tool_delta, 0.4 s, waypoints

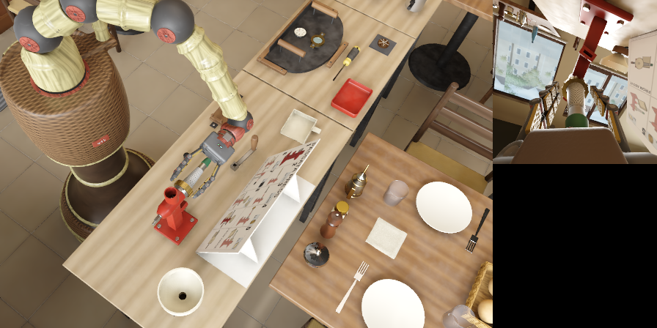R -113 1156 579, -56 -1 -83, 76 39 -52, 67. Base. Camera 1328, 5 87 49, 100 -5 0

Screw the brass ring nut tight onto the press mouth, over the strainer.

R500500500500499397500 B500500500
